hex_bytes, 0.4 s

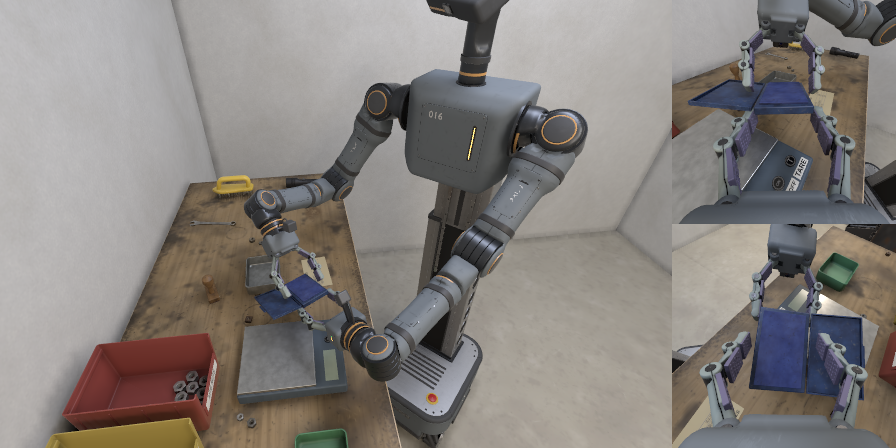R -96 633 611, 48 60 -64, -77 -7 -64, 86. L -62 650 568, -57 24 79, 81 -3 59, 71. Camera 766, -2 59 80, 100 3 0

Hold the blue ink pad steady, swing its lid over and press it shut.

74E97463E81281A88592980080080080080080073E
